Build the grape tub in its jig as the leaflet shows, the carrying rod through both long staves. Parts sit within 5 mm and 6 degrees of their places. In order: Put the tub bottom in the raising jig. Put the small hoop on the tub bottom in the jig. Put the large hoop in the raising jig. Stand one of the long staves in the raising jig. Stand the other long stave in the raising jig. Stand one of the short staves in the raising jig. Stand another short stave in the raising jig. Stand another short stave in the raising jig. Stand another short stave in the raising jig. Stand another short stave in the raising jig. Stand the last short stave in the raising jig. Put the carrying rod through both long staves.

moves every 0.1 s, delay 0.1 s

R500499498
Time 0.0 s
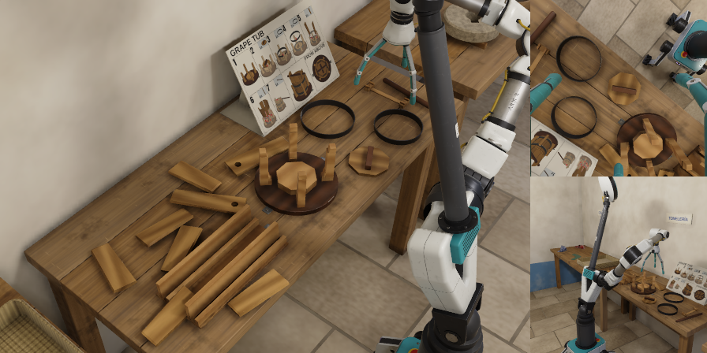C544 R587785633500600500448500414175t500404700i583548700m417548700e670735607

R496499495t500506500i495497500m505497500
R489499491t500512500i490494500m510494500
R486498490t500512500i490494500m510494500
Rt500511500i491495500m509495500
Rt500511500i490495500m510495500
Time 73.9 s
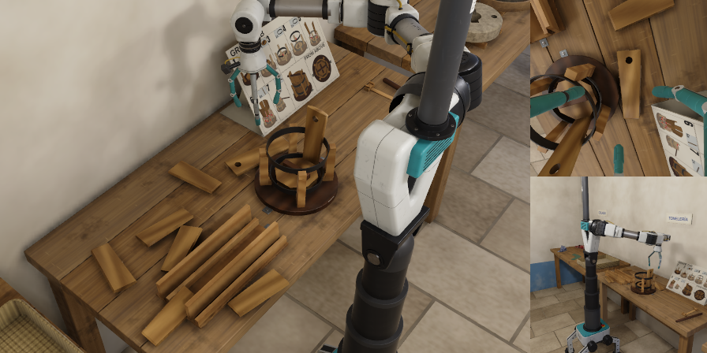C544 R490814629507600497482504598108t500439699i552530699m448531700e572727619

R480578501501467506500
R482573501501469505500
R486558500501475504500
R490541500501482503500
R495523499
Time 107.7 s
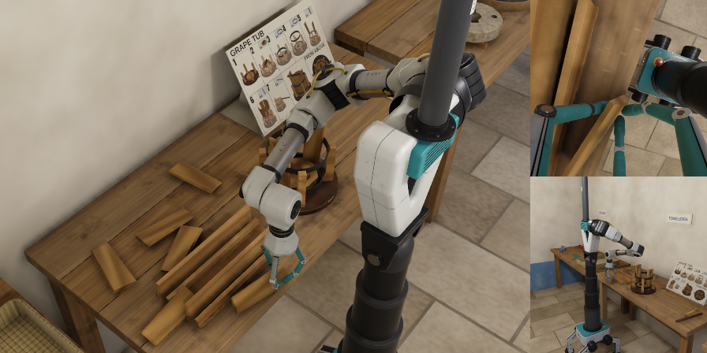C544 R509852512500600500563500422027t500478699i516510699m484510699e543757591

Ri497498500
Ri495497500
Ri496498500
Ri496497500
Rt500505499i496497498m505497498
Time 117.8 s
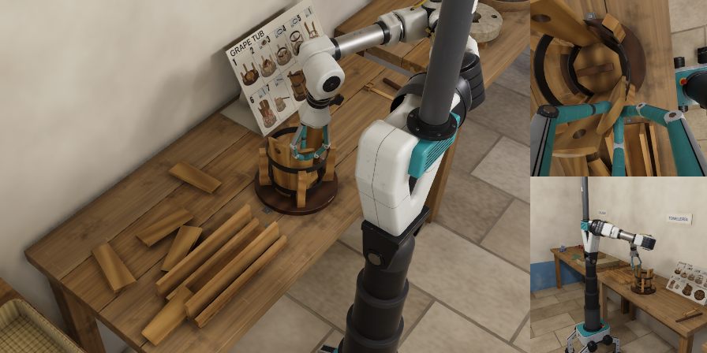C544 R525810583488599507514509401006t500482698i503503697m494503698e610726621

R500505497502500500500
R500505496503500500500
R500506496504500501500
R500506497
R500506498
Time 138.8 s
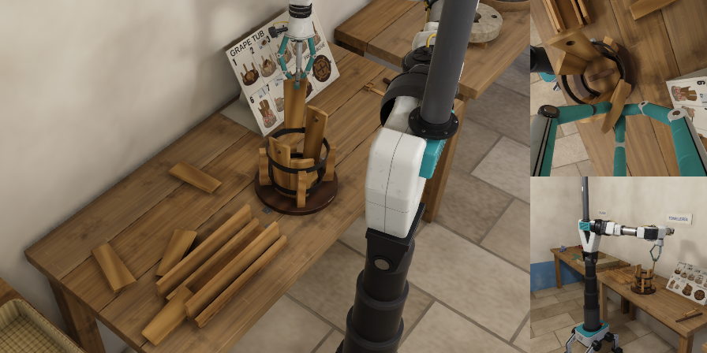C544 R521786629498599485500514599007t500484698i506504697m497505697e610709625

R501542494499500500500
R501545495
R501542496
R500534496
R501523497m505489497
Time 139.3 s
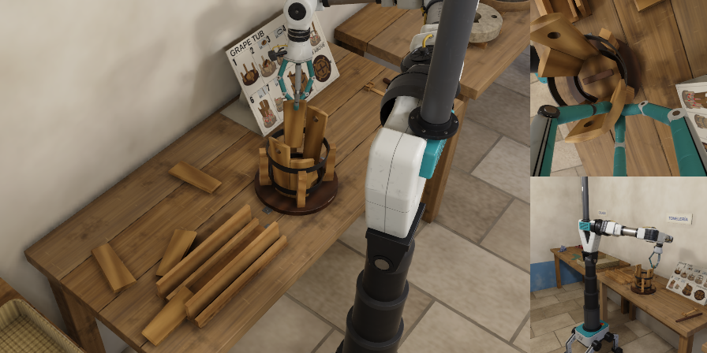C544 R521803628499599484499516599007t500483698i506504697m497504697e608712625

hold
hold
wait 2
R500499498
R500500497500499499500
R500502497e495498502
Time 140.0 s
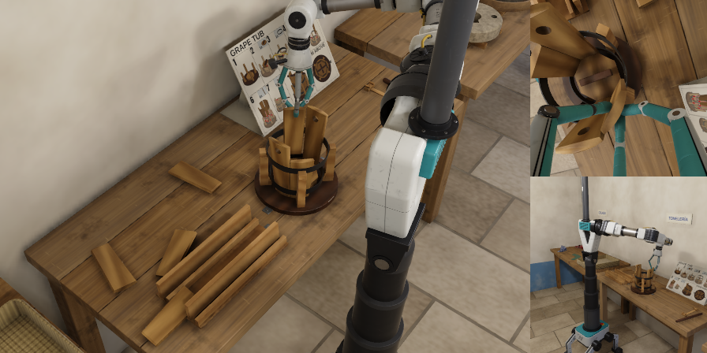C544 R521806627499599485499515599007t500484698i506504697m496505698e608713625

R500504497501498498500i487481491m505488496
R500505497
R500505497
R501505497501499499500
R501502497502500500500
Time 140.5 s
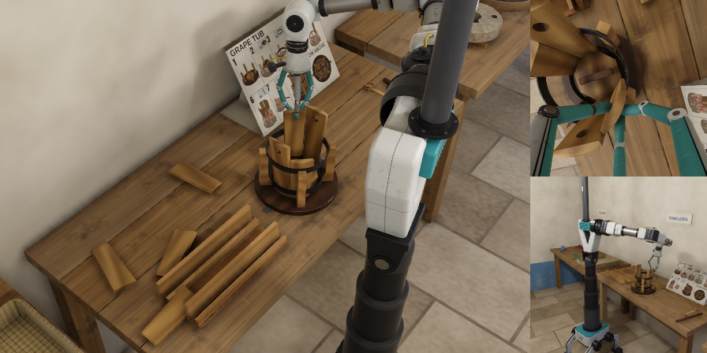C544 R521809627501599485498515599007t500483699i506504697m496504698e606713626

R501500496503500500500
R501499496504500500500m504488497
R501498496504500500500
R500500497
R500501498501500500500
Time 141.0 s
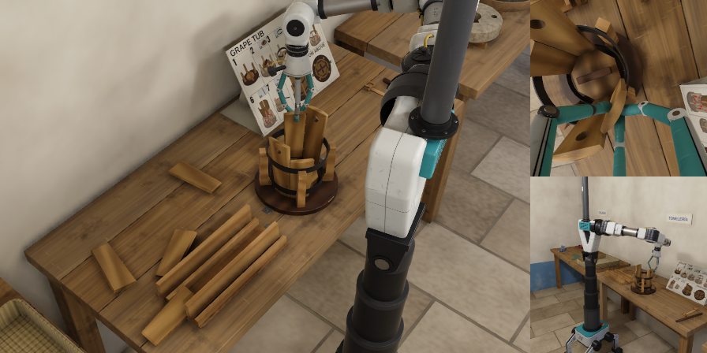C544 R521810626501599490498511599007t500483699i506504697m496504698e606713626

R500503499499500500500
R501504499498500500500
R501505500497500500500
R501506500497500500500
R500506500
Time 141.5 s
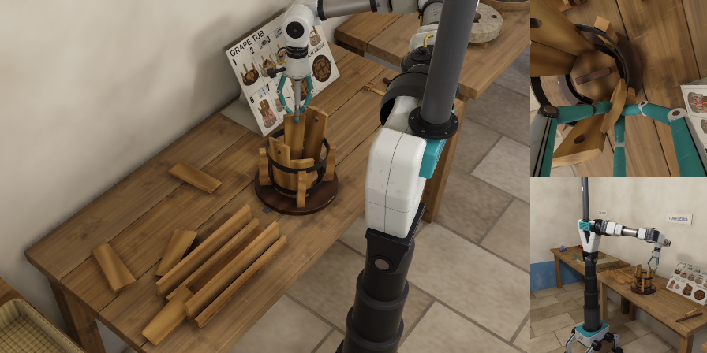C544 R521812627501599487498513599007t500483699i506504697m496504698e605713626

R500506499
R500506499499500500500t501521492m503487496
R501506498
R501506498
R501506498
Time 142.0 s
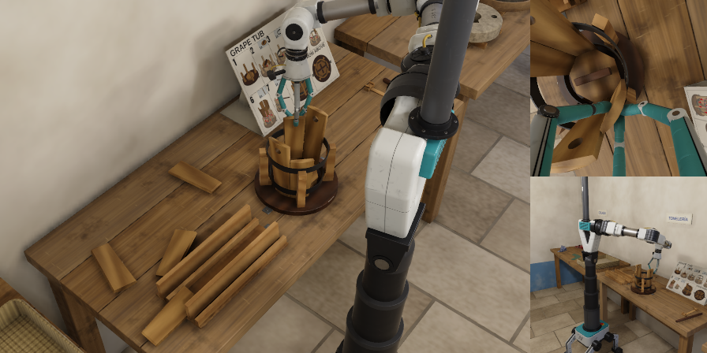C544 R521815627501599486498514599007t500483699i506503697m496504697e604714626

R500505498
R500505498
R500505498
R501505498
hold
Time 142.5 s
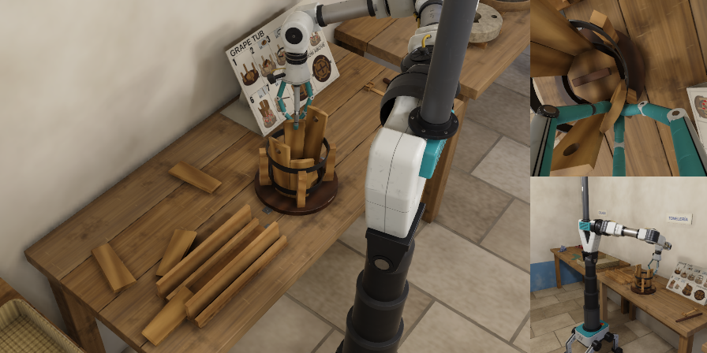C544 R521818627501599486498514599007t500483699i506503697m496504697e604715626

Rt501522492i488482492
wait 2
Rt500511497i494491497m502494499
Rt500499500i500500501m500500501
Ri501500500m499500500
Rt500499500i501500500m498500500
Rt500499499i502501499m497501499
R500499498t500498500i502501500m497501500
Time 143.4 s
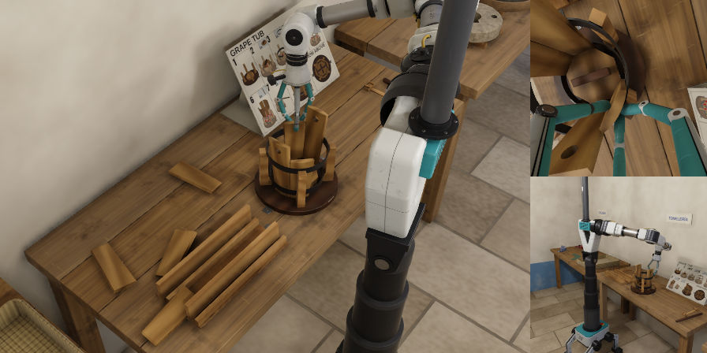C544 R521818627501599485498515599012t500480699i507505697m494505698e604715626

Rt500493500i511506501m488506501
Rt500494501i511506502m488506502
Rt500498501m488506502
Rt500502500m495502501
R500496499t500503500i502501501
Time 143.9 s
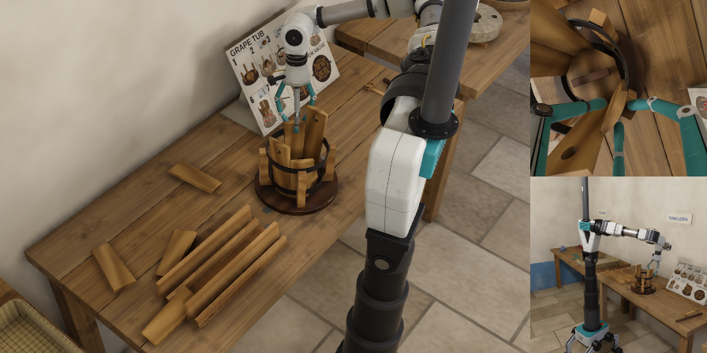C544 R521818626501599485498515599034t500475699i519511699m480512699e603715626

R500490499
R500479500
R501466500
R500454500
R501445500
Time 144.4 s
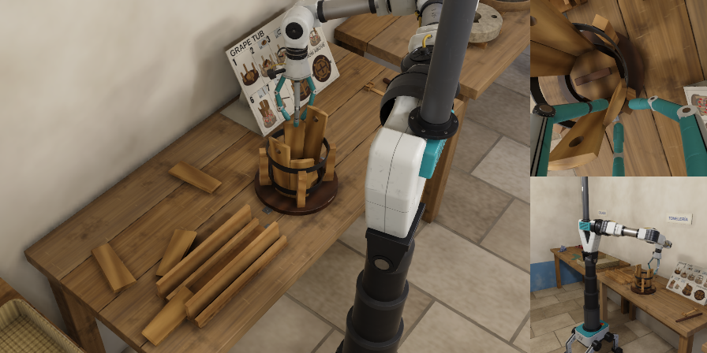C544 R521807627501599486498514599034t500477699i520512700m480512700e606713626

R501447500
R500457499
R500471499
hold
R500492499
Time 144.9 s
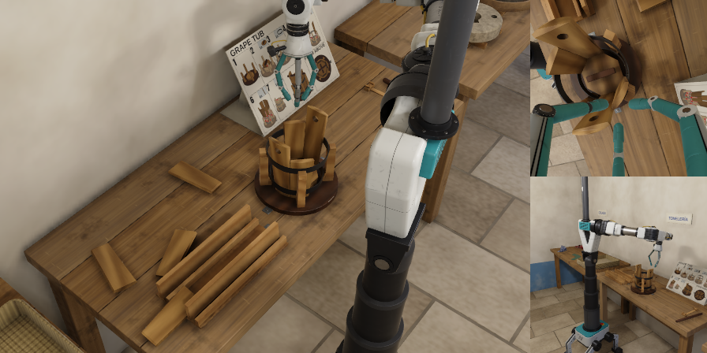C544 R521794627501599486498514599034t500477699i520512700m480512699e608710626

hold
hold
hold
R501499498 B500499501
B500492511
B501480527
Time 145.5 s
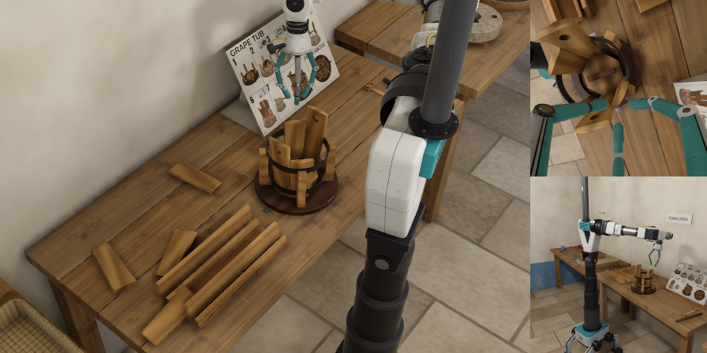C544 R521793627501599486497514599034t500477699i520512700m480512700e607710627

B502467544
R502502505500500500500 B503457555
B504454560
B504457557
B503466547
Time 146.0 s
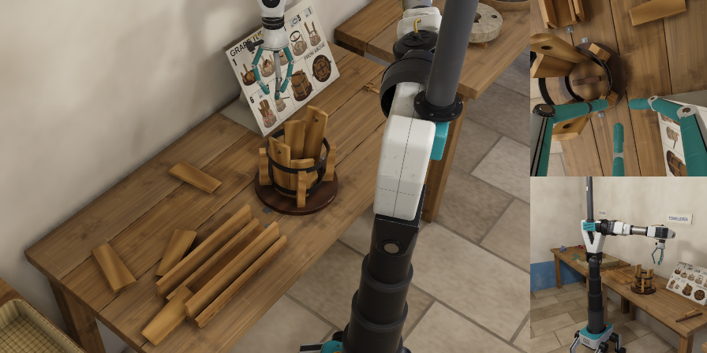C544 R500794638504599486478515596034t500477699i520512700m480512700e585710652

R499496493 B501478532
hold
hold
hold
hold
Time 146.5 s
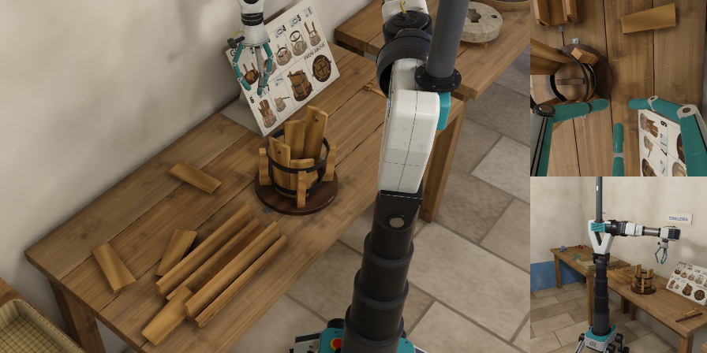C544 R493793636505599487472514595034t500477699i520512700m480512700e577710658

hold
hold
hold
hold
hold
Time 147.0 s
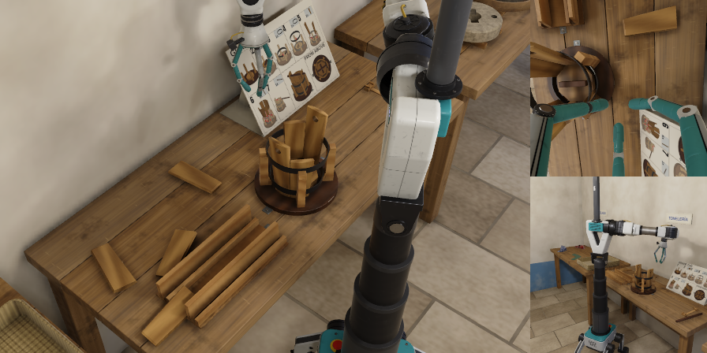C544 R494794638505599487472514595034t500477699i520512700m480512700e578710658

hold
R500499497500501500500
R498501497500506500500
R495504496501513500500t500497500i503501500m498501500
R490510493501527500500t500492500i508504500m493504500
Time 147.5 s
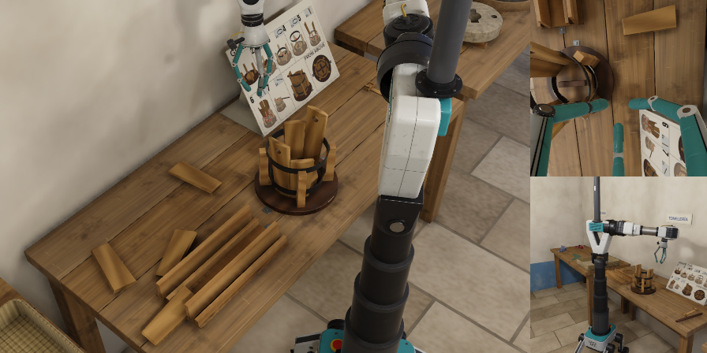C544 R493794637505599486475514596034t500477699i520512700m479512700e577710658

R484516489502540500500t500487500i512507500m488507500
R479521486502551500500t500484500i514508500m486508500
R475524484502557500500t500484500i514509500m485508500
R473525483502561500500t500484500i514509500m485508500
R473526483502563500500t500485500i513508500m487508500
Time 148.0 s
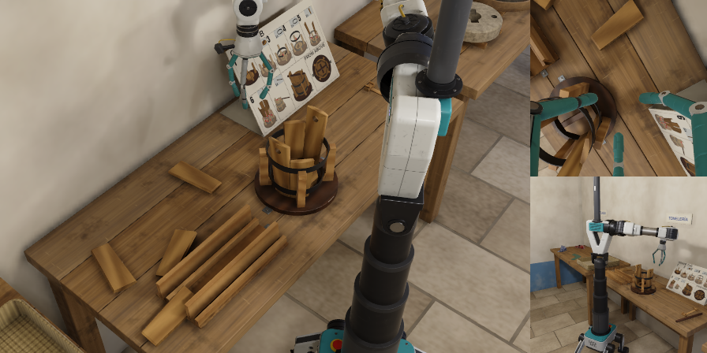C544 R484803633497599489543511590084t500451700i542524700m458524700e572714658

R473526483502564499500t500491500
R472526483502564499500e470511495
R472526483502564499500
R471525483501564499500
R472525483501564498500
